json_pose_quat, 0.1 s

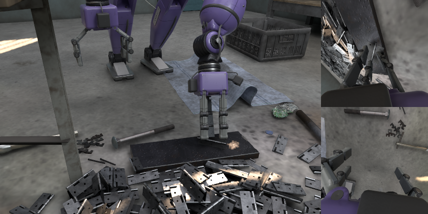R 420 -249 202, 0 0 -100, 0 -100 0, 128. L 677 -15 45, 46 -17 -87, -82 28 -49, 28. Camera 1181 -395 452, -81 35 -47, 40 92 0
{"right": {"position": [0.420, -0.249, 0.202], "rotation": [0.000, 1.000, 0.000, 0.000], "gripper": 0.128}, "left": {"position": [0.677, -0.015, 0.045], "rotation": [0.146, -0.561, 0.787, -0.209], "gripper": 0.028}}

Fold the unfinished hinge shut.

{"left": {"position": [0.681, 0.004, 0.045], "rotation": [0.147, -0.583, 0.774, -0.199]}}
